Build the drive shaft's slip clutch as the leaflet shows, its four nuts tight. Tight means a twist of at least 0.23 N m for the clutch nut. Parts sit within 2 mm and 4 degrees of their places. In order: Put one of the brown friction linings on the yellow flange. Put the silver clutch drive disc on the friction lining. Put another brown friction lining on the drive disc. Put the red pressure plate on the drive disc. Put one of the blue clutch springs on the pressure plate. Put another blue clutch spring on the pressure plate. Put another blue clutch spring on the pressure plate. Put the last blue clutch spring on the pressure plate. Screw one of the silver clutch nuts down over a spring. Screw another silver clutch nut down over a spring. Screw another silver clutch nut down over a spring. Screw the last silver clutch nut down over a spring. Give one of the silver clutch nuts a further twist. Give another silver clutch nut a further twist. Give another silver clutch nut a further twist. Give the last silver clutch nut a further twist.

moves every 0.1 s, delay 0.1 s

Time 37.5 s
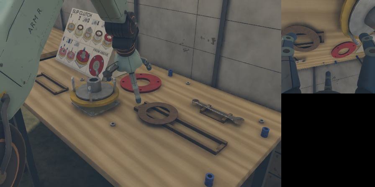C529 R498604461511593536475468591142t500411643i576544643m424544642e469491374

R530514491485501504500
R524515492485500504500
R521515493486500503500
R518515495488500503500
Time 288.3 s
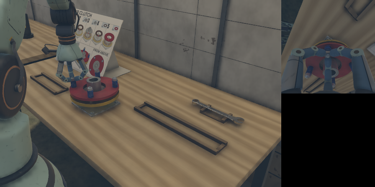C529 R438608478500600500563500578012t500485632i512507632m488507632e439482419

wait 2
R500499500500499500500
R500499500500500500500
R500499500500506500500
R500499500500511500500
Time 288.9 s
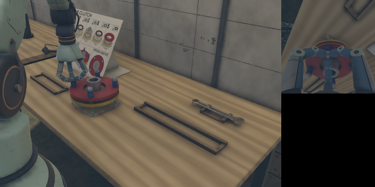C529 R438609478500600500564500577012t500486632i512506632m488507632e439482419

R500499500500514500500
R500499500500515500500
R500500500500515500500
R500500500500514500500i478490481m518486482
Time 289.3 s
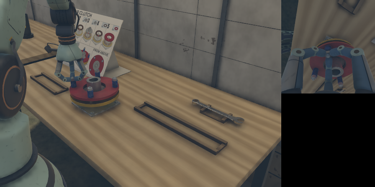C529 R438608478500600500578500562013t500485632i514506633m489509632e439482419

R500500500499509500500
hold
R500500500500501500500
Ri477492481m517484482
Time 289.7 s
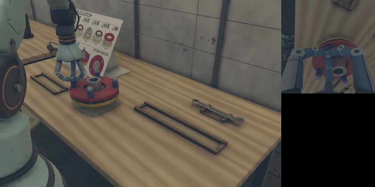C529 R438608478500600500584500554013t500485632i514505633m490510633e439482419

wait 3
Rt500515489i476492480m517483481
R499500500
hold
hold
Rt500508495i487496491m510491492
Rt500501500i499500500m501500500
Rt500498500i502501500m498501500
Rt500495500i504502500m496502500
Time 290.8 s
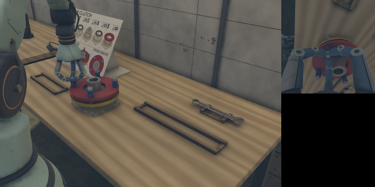C529 R438608478500600500584500554014t500485633i514505633m490510633e439482419

Rt500493500i505504500m493502500
Ri504504500m493501500
Rt500498500i502503500m495500500
Ri500502500m498499500
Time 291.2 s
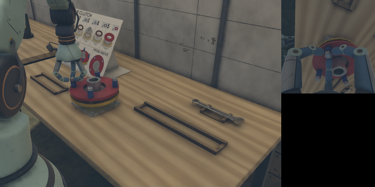C529 R438608478500600500584500554026t500479633i519509633m484512633e439482419

R500495500
R501488500
R506483494500501500500t500499500i501501500m499500500
R514484485500502500500
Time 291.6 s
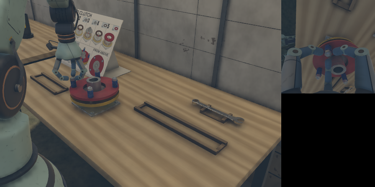C529 R438606478500600500584500553027t500479633i519510633m481511633e439481417

R524489475500503500500
R534497467500504500500
R535505465499505500500
R530510469499504500500
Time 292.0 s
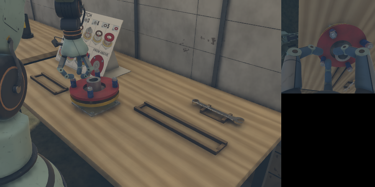C529 R448601467500600501587500550029t500478633i520511633m481511633e443475409

R521514478500503499500
R511516489
R504513496
R501506500499500500500
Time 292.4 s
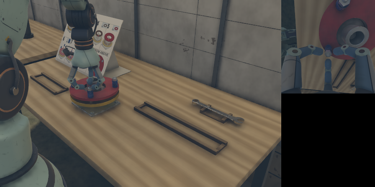C529 R457607457500600500589500546029t500478633i520511633m481511633e447474406

hold
hold
hold
R500499500500498500500t500502499i497499498m502498498
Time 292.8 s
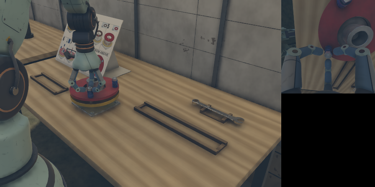C529 R457608457500600500589500545029t500478633i520511633m481511633e448475408

R501499499500497500500t500505498i493496496m507496496
R501500499500498500500t500505500i496498500m504498500
R500500500i497498501m503499501
Rt500502501i498499502m502499502
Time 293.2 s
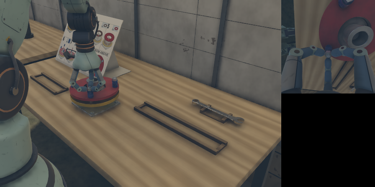C529 R457608457500600500588500548019t500482632i515509631m485509631e448475407

Rt500503501i496498501m503498501
Rt500504500i496498500m504498500
Rt500504500i500500499m504497500
Rt500503497i494496496m505497496
Rt500509493i486492489m513493489
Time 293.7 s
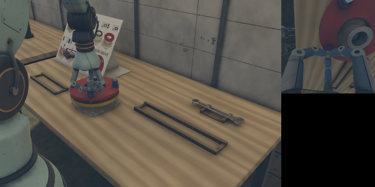C529 R457608457500600500588500548013t500486633i513508633m488507633e448475407

Rt500510492i484491488m515491487
hold
Rt500511492i483490487m516491487
Rt500513491i481489485m518490485
Rt500514489i480488482m519489482
R500500500500501500500
R500500500500506500500
R500500500500511500500
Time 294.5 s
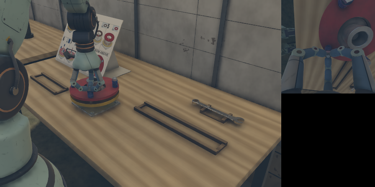C529 R457608457500600500588500547012t500486632i512507632m489507632e448475407

R500500500500513500500t500512491i481490484m517490485
R500500500500514500500t500513490i479490483m518489484
R500501500500515500500t500514489i478490481m518488482
R500501500500515500500
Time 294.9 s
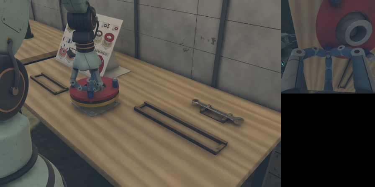C529 R457608457500600500595500531013t500486632i514506633m489508632e448475407

R500501501500510500500m517486482
hold
hold
R500500500500500500500i475492481
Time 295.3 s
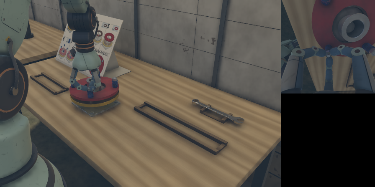C529 R457608457500600500598500518014t500486632i515505633m490509632e448475407

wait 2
Rm516484483
Rt500513490i478493483m514486485
Rt500506496i490497494m507494494
Rt500499500i501500500m499500500
Rt500497500i502501500m498501500
